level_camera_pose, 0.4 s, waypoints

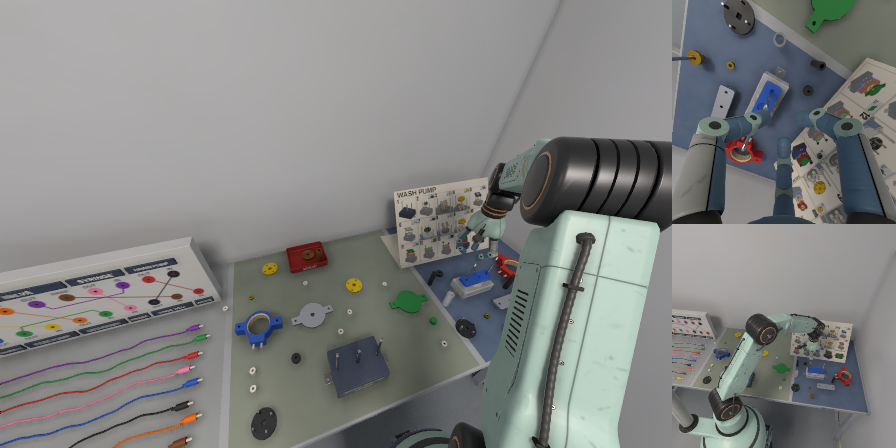R 432 521 492, 1 100 -2, -30 2 95, 32, tips 0 -26 145, 20 12 145, -20 12 145. Base. Camera 700, 0 64 77, 100 0 0
R608630373501600498470502595032t500500500i500500500m500500500 B500500500

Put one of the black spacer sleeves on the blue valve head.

R589642374500600499470501595027t500503500i496497500m505497500
